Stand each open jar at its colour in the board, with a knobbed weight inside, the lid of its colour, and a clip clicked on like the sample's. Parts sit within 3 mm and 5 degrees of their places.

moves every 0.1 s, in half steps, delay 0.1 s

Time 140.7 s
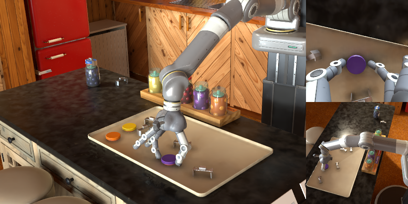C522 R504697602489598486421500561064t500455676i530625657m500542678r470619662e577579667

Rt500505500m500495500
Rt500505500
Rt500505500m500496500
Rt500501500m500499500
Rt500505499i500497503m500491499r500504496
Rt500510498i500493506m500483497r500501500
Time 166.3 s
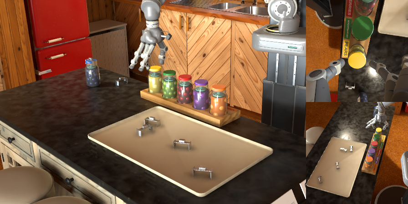C522 R494660762500600500433500426072t500452676i530624657m500546678r470624658e569527758

R500484496t500508500m500492500
R499472487t500512500m500488500
R496468458500494500500t500512500m500488500e510488489
R491474431500488500500t500512500m500488500
R490488413500480500500t500512500m500489500
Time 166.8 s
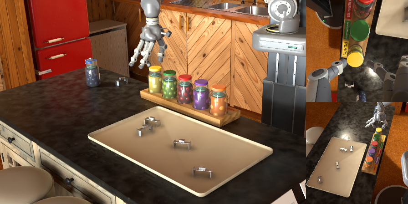C522 R493656758500600500434500425054t500460676i530623659m500537678r470623658e570525757

R488498405500470500500t500503499m500495499r500501499
R488502409500464500500t500502500m500497500r500502498
R491504419500464500500t500502499m500497499
R492504421500464500500t500508498i500499500m500489497r500499500
R491504422500464500500t500501500i500502498m500499500r500502498
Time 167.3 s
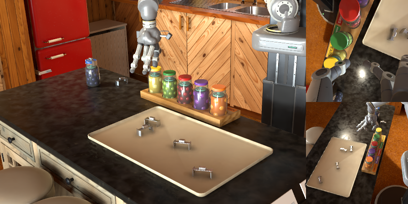C522 R490654734500600500458500409037t500468676i530623659m500528678r470623659e568526749

R490506420500464500500t500505499i500501499m500493498r500501499
R491506422500464500500t500500501i500505495m500504502r500505495
R491504422498462501500t500502500i500503497m500496499r500504497
R492504421498462501500t500500501i500504496m500504502r500505496
R491506422500464500500i500503497
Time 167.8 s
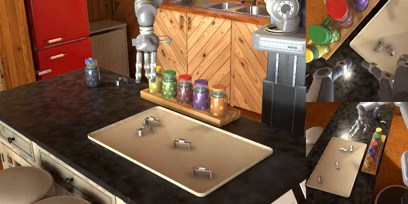C522 R488656712500600500492500400027t500473675i530620661m500523677r470620661e563531741

R491508422500464500500i500503497
R489510423500464500500
R492514423500464500500i500503497r500502498
R491518422498464501500i500503497
R491520422498464501500i500503497
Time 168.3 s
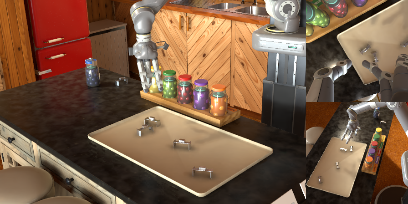C522 R485658691501600501527501404030t500472676i530618663m500525678r470623658e558538732

R491528422498464501500
R492536423500468500500i500505496
R492544432500476500500i500506495
R494548443498484501500
R497556460498492501500i500505496
